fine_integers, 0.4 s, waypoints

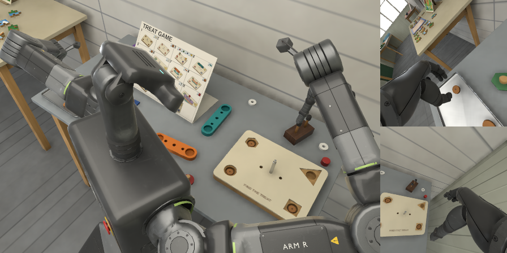R 453 -112 459, 0 0 -100, 100 0 0, 96, tips 15 -12 123, 21 106 124, 4 106 125, -13 107 122, -28 104 102. L -18 850 82, 0 0 -100, 21 -98 0, 39, tips 15 -20 124, 23 -73 125, 6 -73 125, -9 -40 66, -21 -39 59. Base. Camera -97 -394 1010, 35 55 -76, 85 -53 1
45334,-11196,45941,-22221,-22197,-52,9600,1494,-1202,12307,2112,10564,12425,395,10632,12533,-1255,10667,12163,-2815,10435,10223,-1795,85001,8231,31241,3295,-28,3859,1528,-1975,12425,2336,-7334,12547,647,-7332,12528,-948,-4002,6590,-2100,-3935,5919,0,0,0

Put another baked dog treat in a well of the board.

45353,-11185,45943,-22215,-22187,-48,9600,1492,-1200,12307,2113,10562,12425,393,10631,12533,-1256,10666,12164,-2815,10434,10224,-1594,84827,1864,31231,3307,-7,3871,1534,-2114,12426,2334,-7187,12546,648,-7187,12528,-948,-3996,6588,-2148,-3910,5887,-15,11,1
